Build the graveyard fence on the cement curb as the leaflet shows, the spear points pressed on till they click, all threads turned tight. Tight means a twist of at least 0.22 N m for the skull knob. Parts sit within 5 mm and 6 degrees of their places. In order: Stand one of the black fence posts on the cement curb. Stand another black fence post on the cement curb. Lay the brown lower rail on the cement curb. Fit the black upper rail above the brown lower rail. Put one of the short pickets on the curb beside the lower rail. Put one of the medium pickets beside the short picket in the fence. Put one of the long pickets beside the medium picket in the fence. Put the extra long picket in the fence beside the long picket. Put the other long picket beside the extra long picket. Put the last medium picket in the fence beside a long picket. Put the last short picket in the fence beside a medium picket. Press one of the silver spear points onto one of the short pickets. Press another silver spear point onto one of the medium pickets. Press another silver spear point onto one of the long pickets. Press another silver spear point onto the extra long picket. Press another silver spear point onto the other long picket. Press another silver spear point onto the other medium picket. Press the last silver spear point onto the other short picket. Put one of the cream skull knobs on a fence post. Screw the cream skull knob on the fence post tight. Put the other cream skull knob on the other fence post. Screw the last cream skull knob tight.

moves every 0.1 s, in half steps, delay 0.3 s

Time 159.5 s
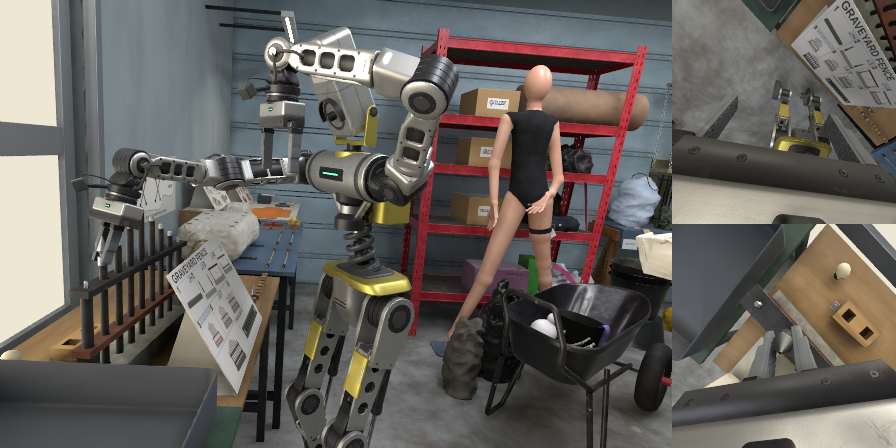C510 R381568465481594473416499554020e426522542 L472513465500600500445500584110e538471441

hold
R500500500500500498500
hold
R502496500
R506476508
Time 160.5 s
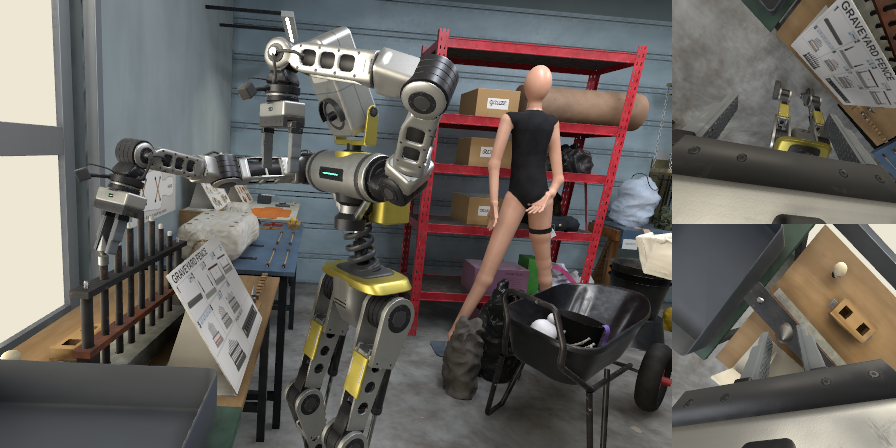C510 R382561467482595473416499555032e423521545 L472513465500600500445500584110e538471441

R514424569507512486500
R517438585509514485500
R516456597509516485500
R516474603509516485500e463492582
R518490607509516483500e466486598
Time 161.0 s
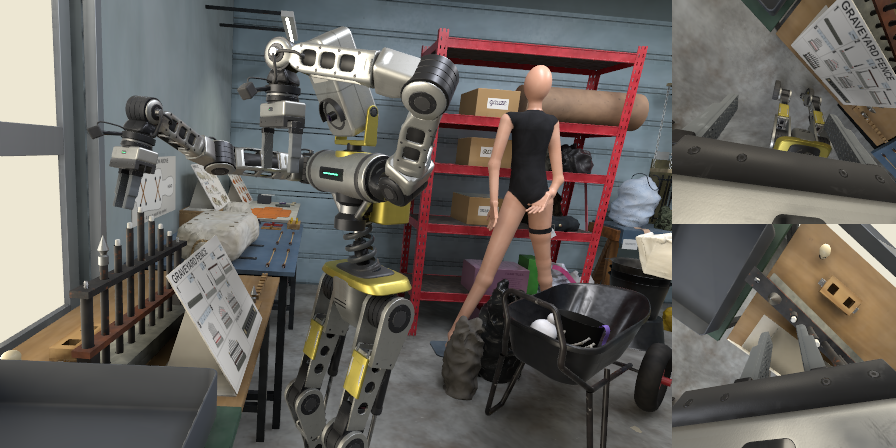C510 R386539480488597479422504562032e417512553 L472513465500600500445500584110e538471441

R519502609509516483500e472482602
R519512609511516483500e482482605
R520518607511518481500e490480602
R520526605509518481500e498480602
R522532604509518481500e502492594
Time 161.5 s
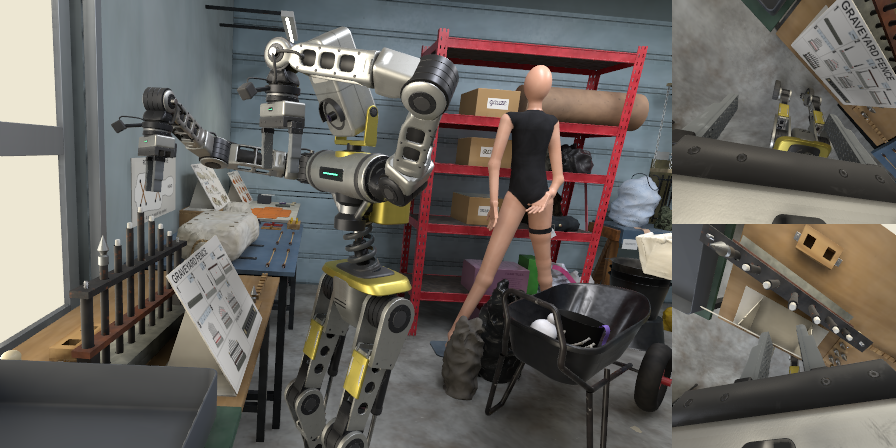C510 R391534509499599488433508574032e408509577 L472513465500600500445500584110e538471441

R522540602511518481500e507510587
R522544598509518481500
R524550594509518481500
R525552592509516483500
R525556590509516483500
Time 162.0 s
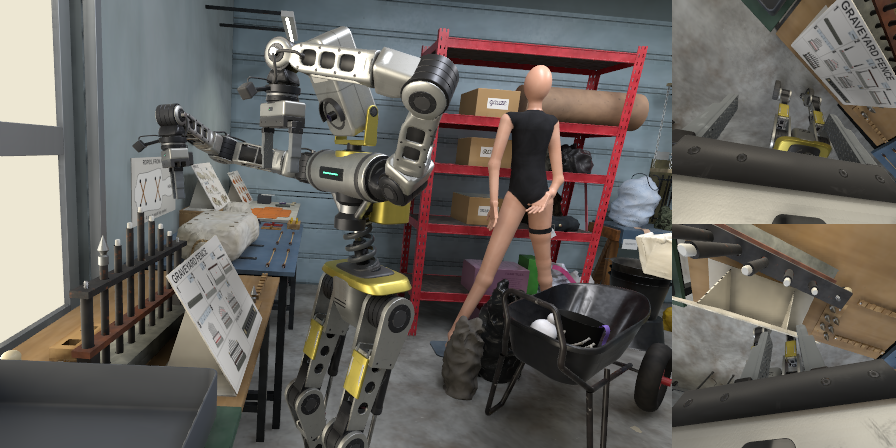C510 R396542538514599496448511585032e407507604 L472513465500600500445500584110e539471441

R527560586511518483500
R527564582511516483500
R527566578509516483500
R530570572509516485500
R532574568509516485500
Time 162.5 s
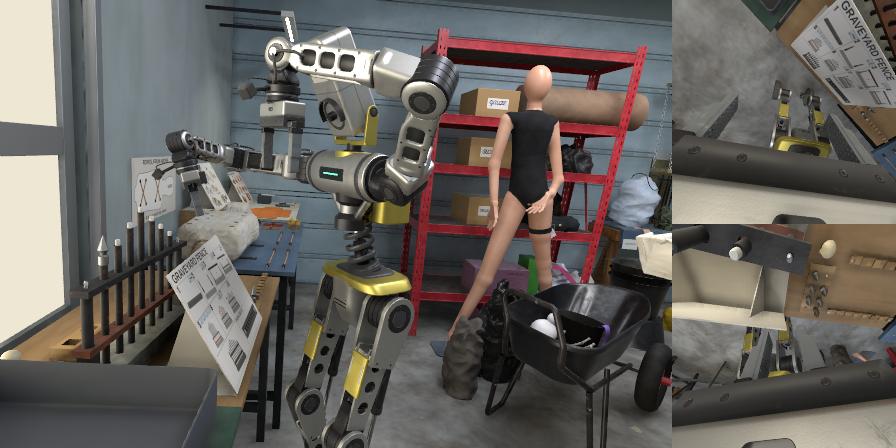C510 R403558562530596501465510593032e413515626 L472513465500600500445500584110e538471441

R534578564507514484500
R535582558507514486500
R535584550509514487500
R537586544507512486500
R540590536507512488500
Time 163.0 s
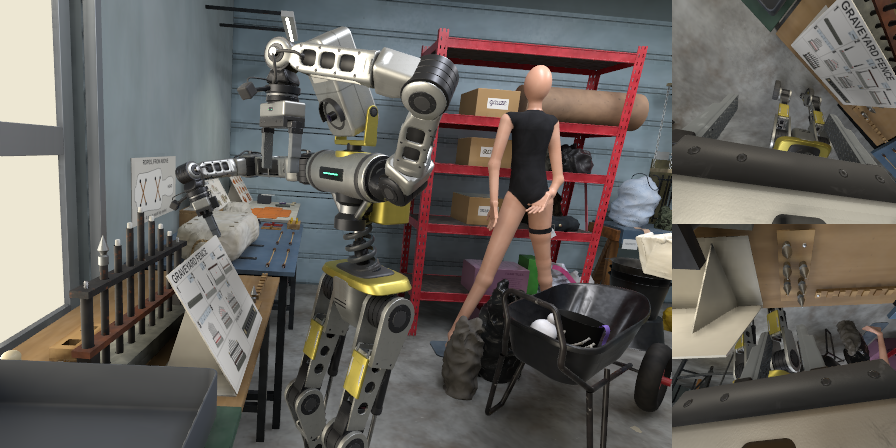C510 R412578582544590503480507598032e423520641 L472513465500600500445500584110e539471441

R540592530507512490500
R541592520505512490500
R543592515504510492500
R546588509504506496500
R548580503502502498500
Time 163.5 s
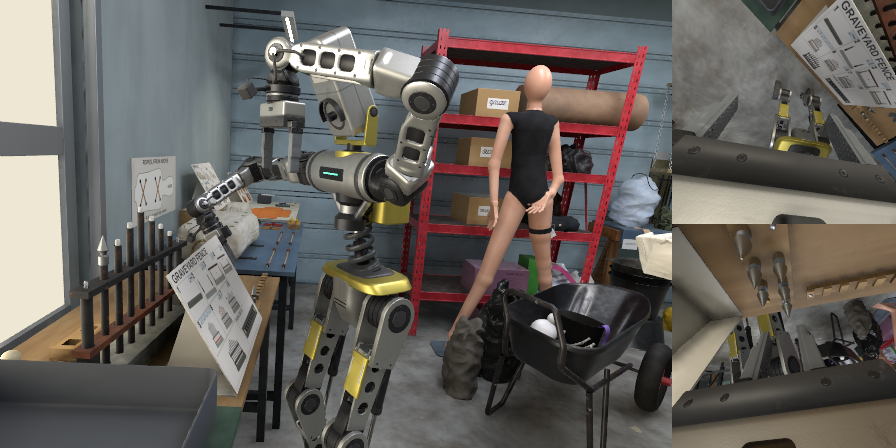C510 R422603592555584503492502600032e427524645 L472513465500600500445500584110e539471441

R544566501
R538552502
R530542500
R524534501
R518526501e494506492
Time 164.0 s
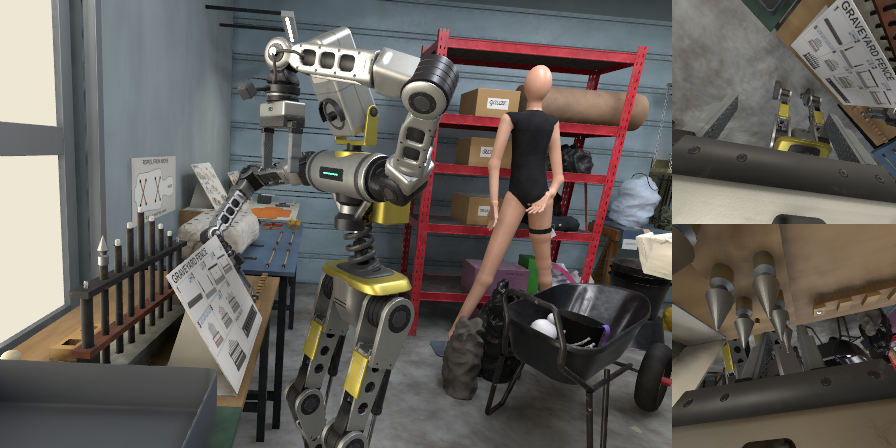C510 R435625594558581503496499600032e425531642 L472513465500600500445500584110e538471441

R514520501
R508512498
hold
hold
hold
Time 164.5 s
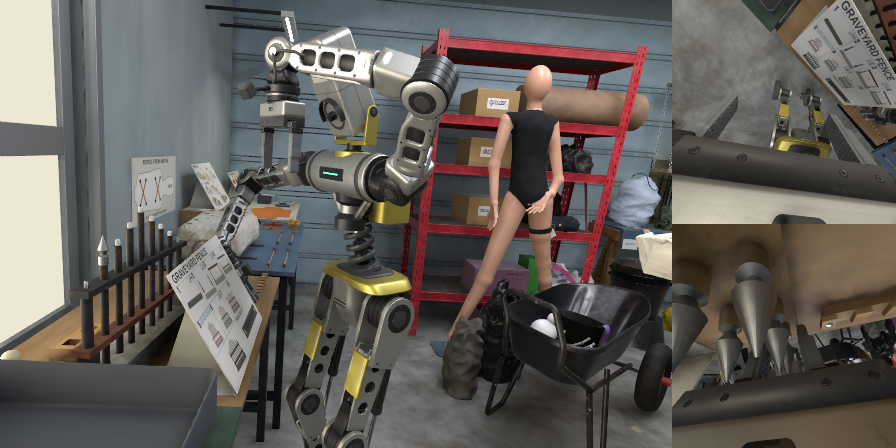C510 R440632594558582503496499600032e424534639 L472513465500600500445500584110e538471441

R498500500500500500468
hold
R500500500
hold
R500486500
R500464500
